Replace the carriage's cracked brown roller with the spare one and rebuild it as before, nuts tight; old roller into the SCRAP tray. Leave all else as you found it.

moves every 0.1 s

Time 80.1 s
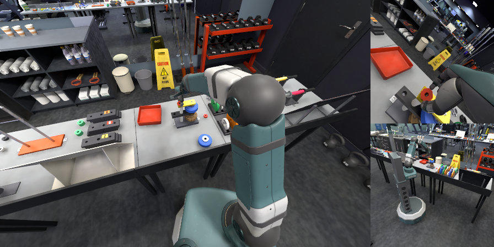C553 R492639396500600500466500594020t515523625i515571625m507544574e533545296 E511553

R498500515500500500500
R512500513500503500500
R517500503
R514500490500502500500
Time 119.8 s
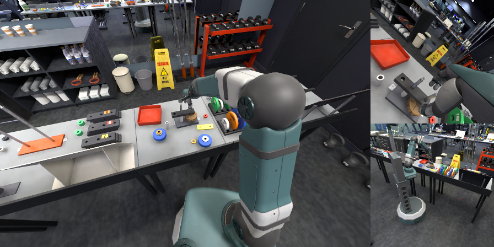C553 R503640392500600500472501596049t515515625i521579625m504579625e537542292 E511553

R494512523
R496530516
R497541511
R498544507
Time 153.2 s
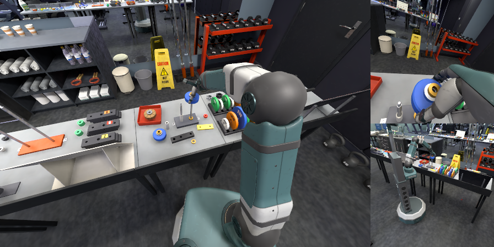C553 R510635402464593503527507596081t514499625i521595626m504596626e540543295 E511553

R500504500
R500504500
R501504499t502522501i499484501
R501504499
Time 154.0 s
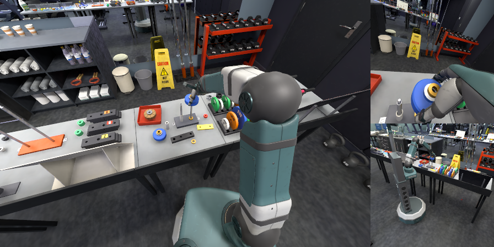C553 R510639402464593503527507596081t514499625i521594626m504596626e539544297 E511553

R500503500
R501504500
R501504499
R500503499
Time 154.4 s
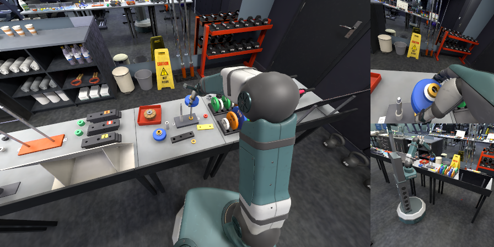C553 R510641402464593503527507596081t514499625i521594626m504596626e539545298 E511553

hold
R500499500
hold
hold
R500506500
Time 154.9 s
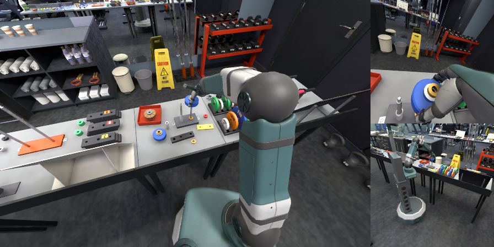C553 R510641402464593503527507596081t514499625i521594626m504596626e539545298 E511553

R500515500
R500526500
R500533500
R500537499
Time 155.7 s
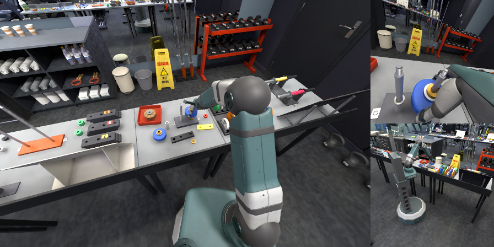C553 R510668402464593503527507596081t514499625i521594626m504596626e536555311 E511553

R500520500
R501513500
R500510500t502517501i500488501m500494500
R500505500t501506501i500496501m500498500
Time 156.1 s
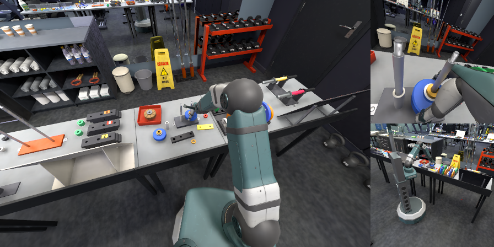C553 R510675402464593503527507596081t514499625i521594626m504596626e536559314 E511553

Rt500499500i500501500m500501500
Rt500497500i500503500m500503500
Rt500496500i500505500m500505500
R500500499t500494499i500507499m500507500
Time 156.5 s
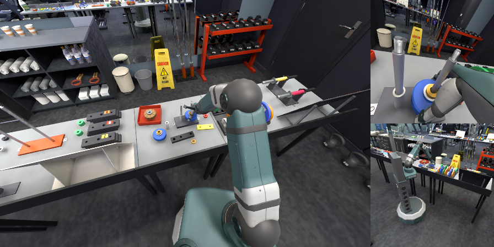C553 R510675402464593504527507596089t514495625i521599626m504599626e536559315 E511553

Rt501495499
hold
hold
Ri500503499
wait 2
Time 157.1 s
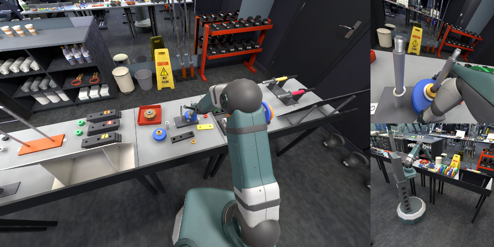C553 R510675402464593503527507596096t515490624i521602625m504604626e536559315 E511553

R500491500
R500480500
R500466500
R500455499t500508501i500496500m500495500
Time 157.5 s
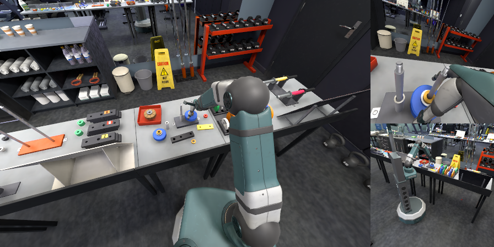C553 R510665402464593504527507596096t515490624i521602625m504604626e536555311 E511553

R500448499t500514501i500490500m500489500
R499447497500499499500t500513500m500489499
R498449495499498499500t500510500i501494499m500489500
R497455493499497498500t500510500i501492499m500488500
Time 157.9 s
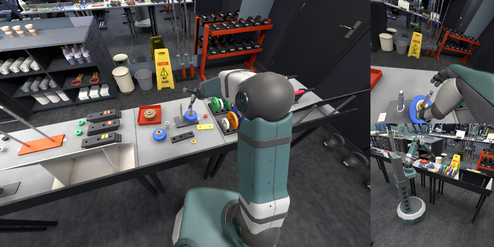C553 R509643401465594503526507596069t515506625i521591626m504590625e539546300 E511553

R496466488500493496500t500506500i500490500m500488500
R494478482500489493500t500504500i500490500m500495500
R492489475500486492500t500503500i500495500m500496500
R490498471500485491500t500503500i500497500
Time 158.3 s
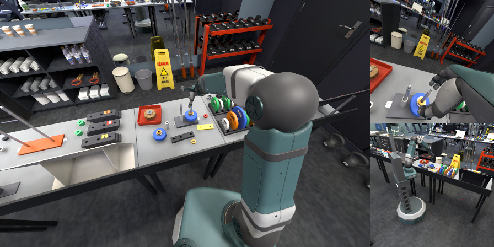C553 R507635392475597498510505599053t515512625i521580626m504580625e539540290 E511553

R490507469501485491500t500499500i500499500m500499500
R490516470501485492500t500505499i500495499m500498499
R491528473501485492500t500502500i500499500m500499500
R491539476502486493500t500509499i500495499m500497499
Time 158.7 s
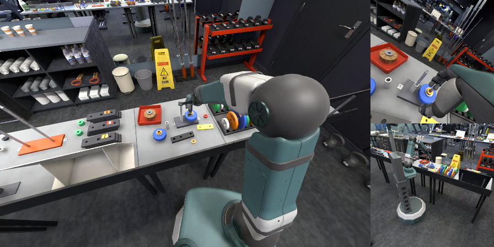C553 R504644380488599496488502599048t516515624i521577625m504579625e538538286 E511553

R492546477502487494500t499500500i500502500m500500501
R493548478502489494500
R493545480502490495500t500496500
R494540483502491496500t500498500
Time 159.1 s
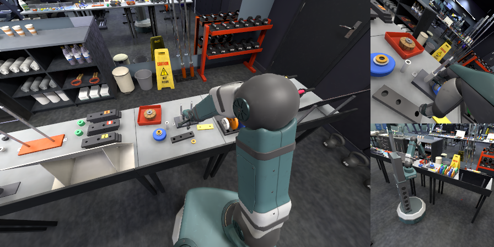C553 R502664371496600498472501596049t515515624i521579625m504579626e535542292 E511553

R495533486502492496500
R497526489502494497500
R498522493501497499500
R499520495
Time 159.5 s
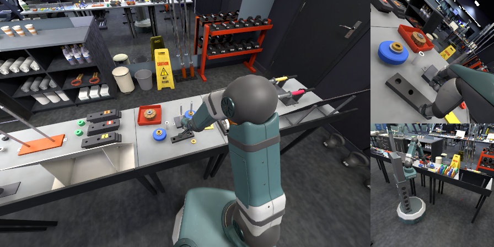C553 R501675367500600500465500594049t515515624i521579625m504579626e531546298 E511553

R499513498500499500500
hold
R500500500500500500500
R500499500
R500501500
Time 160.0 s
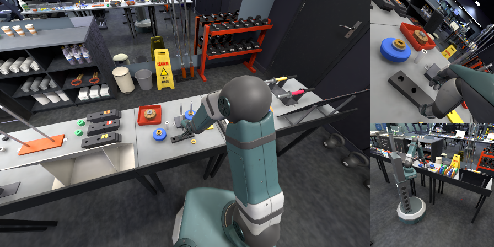C553 R501677367500600500465500594049t515515624i521579625m504579626e530548300 E511553

R500506500
R500512500500501500500
R501516500
R501517500
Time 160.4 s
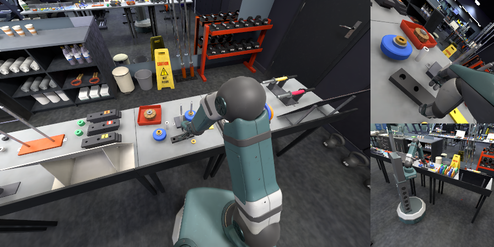C553 R501682367499600500465500594049t515515624i521579625m504579626e529551303 E511553

R500514500500500500500
R500510499
R500505499
hold
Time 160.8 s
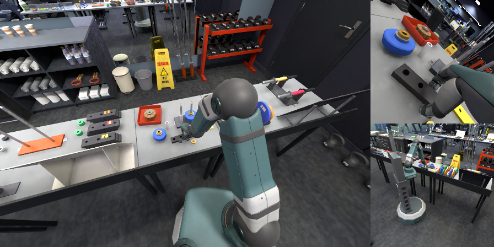C553 R501686367499600500465500594049t515515624i521579625m504579626e528553306 E511553

hold
Rt500505500i500495500m500494499
hold
Rt500505500m500494500
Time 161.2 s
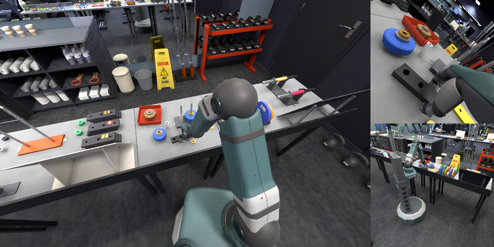C553 R501686366499600500465500594041t515519624i521575625m504574625e528554306 E511553

Rt500504500i500496500m500495500
Rt500504500i500496500m500495500
Rt500504500i500496500m500495500
Rt500499500i500496500m500499500
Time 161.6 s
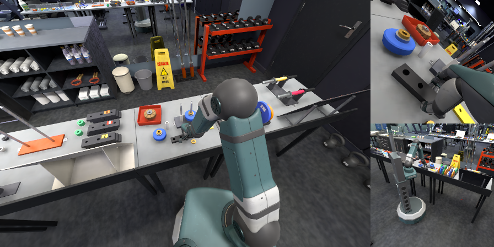C553 R501686366499600500465500594034t515521624i521570625m504569626e528554306 E511553

Ri500496500m500501500
Rt501511498i500495499m500496499
Rt503533490i499483495m500489496
Rt506548478i499472488m501483493
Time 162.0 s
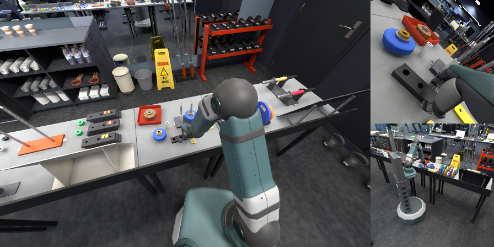C553 R501686366499600500465500594030t515524624i521569625m504569625e528554306 E511553

Rt506550474i499468486m501481492
Rt506550474i498467485m501480492
Rm500479492
hold
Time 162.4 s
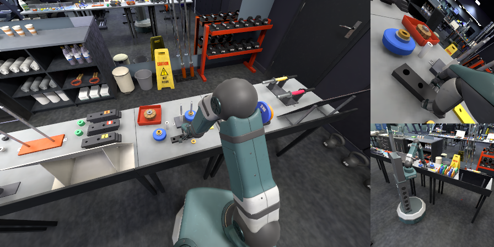C553 R501686366499600500465500594029t515524624i521568625m504568625e528554306 E511553

Rt506550473
hold
R500498501
R500490502
R500480504
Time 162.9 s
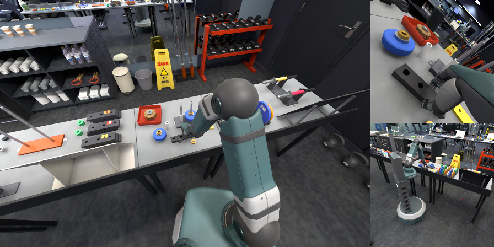C553 R501685367500600500465500594029t515524624i521568625m503568626e528553305 E511553

R501467511500501500500
R501456518500502500500
R500450522
R500450523500502500500
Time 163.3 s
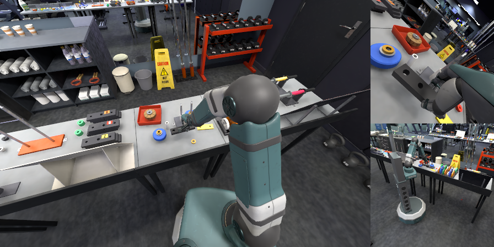C553 R501668373500600500467500594029t515524624i521568625m503568626e532545297 E511553

R500450524
R500449524500502500500
R501449524
R501451526
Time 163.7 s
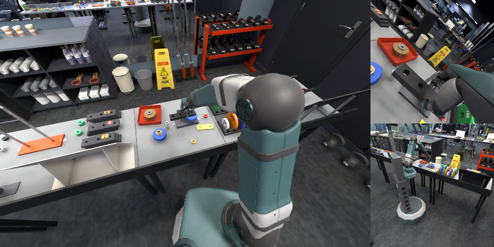C553 R501647384500600500469500595029t515524624i521568625m503568626e536541291 E511553

R501461531500502500500
R501474535
R501492530500502500500
R500504521
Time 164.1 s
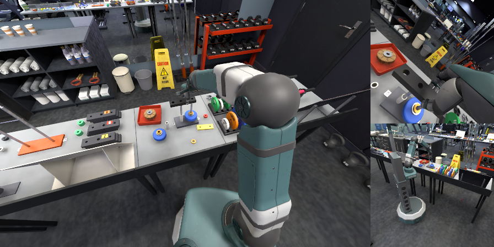C553 R501635397500600499472501596029t515524624i521568625m503568626e536543295 E511553

R500505510
R500502503501500500500
hold
hold
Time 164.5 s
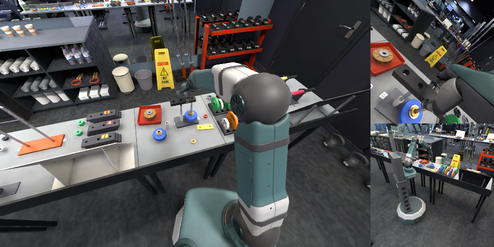C553 R501637399500600500472500596029t515524624i521568625m503568626e535545297 E511553

hold
R499501500501498499500
R499503500501496498500
R499504500501496498500
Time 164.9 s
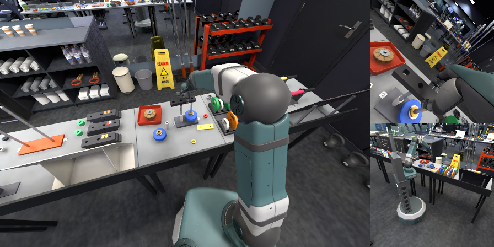C553 R501638400502600501469500595029t515524624i521568625m503568626e535545297 E511553

R499504500500497498500
R499504499
R499505500
R500505500
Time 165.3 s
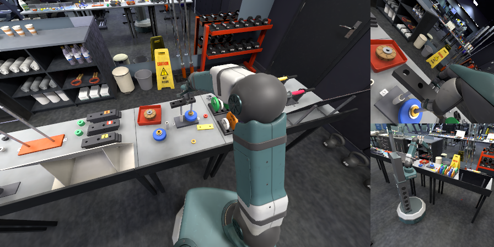C553 R501640400504600501467501594029t515524624i521568625m503568626e535546299 E511553

R500504500
R500504499t505549474m501479491
R499504499
R499504500
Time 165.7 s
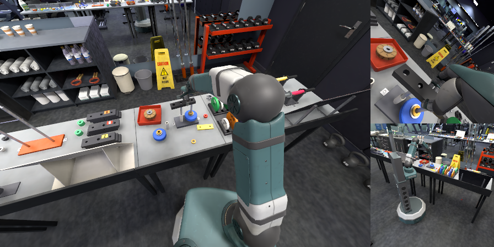C553 R501642400504600501467500594029t515524624i520568625m502568625e534546299 E511553

R500504500
R500504500
R500504500
hold
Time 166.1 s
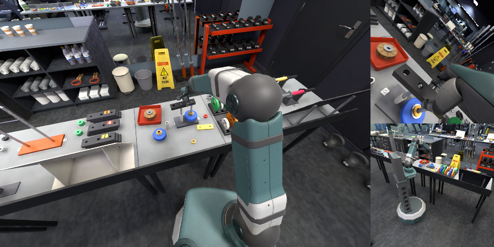C553 R501644400504600501467500594029t515524624i520568625m502568625e534547300 E511553

hold
R500499499
hold
R500501500
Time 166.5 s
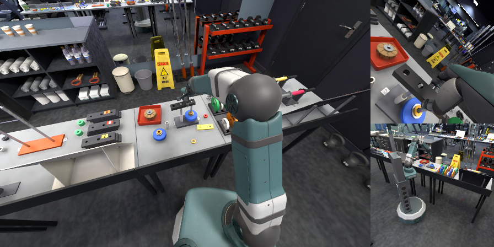C553 R501645400503600501467500594029t515524624i520568625m502568625e534547300 E511553

R500508500
R500516500
R500527500
R501535499
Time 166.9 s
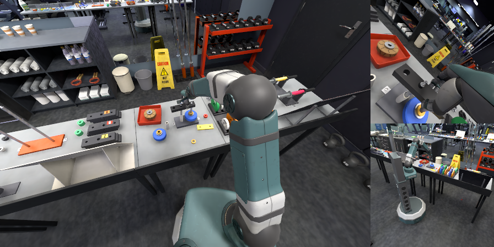C553 R501651400504600501467500594029t515524624i520568625m502568625e533549303 E511553

R501533499
R500525500
R500517500
R500511500t502539483i500474490m502484493
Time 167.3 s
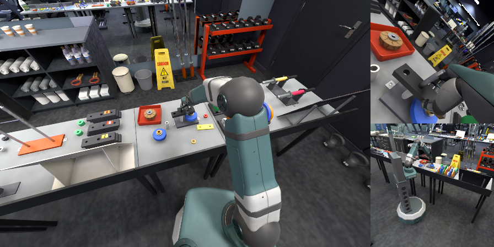C553 R501663400504600501467500594029t515524624i520568625m502568625e532554308 E511553

R501506500t500514497i500491498m501494499
Rt500499500i500501500m500501500
R500500499t500497500i499503500m499503500
Rt500496500i499505500m499505500
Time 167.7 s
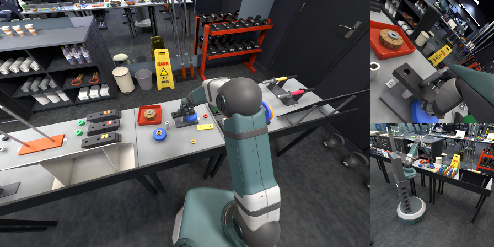C553 R501665400503600501467500594034t515521624i520571625m502570626e532555309 E511553

Rt501489499i500513500m500512499
Rt501492500i501511500m501508499
Rt500496500i501503500m502504500
hold
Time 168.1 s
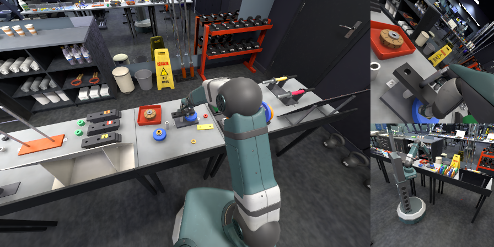C553 R501665399503600501467500594053t515513624i521581625m503580625e532555309 E511553

Rt500501500
Rt500501500
Rt500501500
hold
R500498500
R500490500
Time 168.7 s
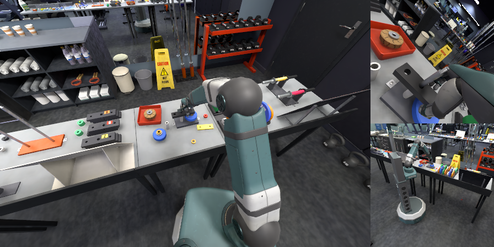C553 R501664399503600501467500594050t515514624i521579625m504579626e532554309 E511553

R501480500m500499499
R501466497t501513499i500492499m500495499
R502455495t500503500i500497500m500497500
R503451491t501518497i500488498m500493499
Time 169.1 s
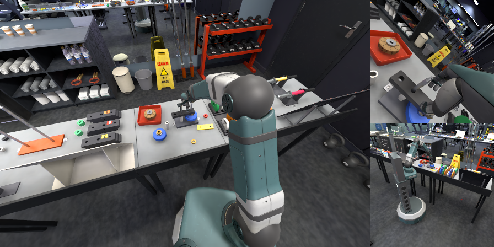C553 R501651398503600501467500594039t516521624i521574625m504576625e534548302 E511553

R504458486500501501500t499496500i500502500m500501500
R506477479
R507498472i500506501
R509519467499501500500
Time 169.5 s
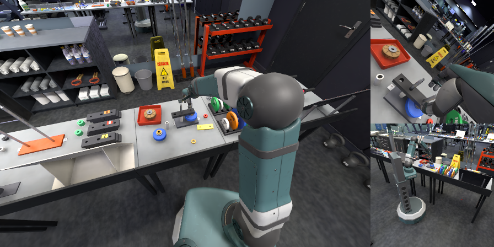C553 R504641390503600501468499595043t515518624i521576625m504576625e537541292 E511553

R510533465499501501500
R510540464
R510541463499501501500
R510541463
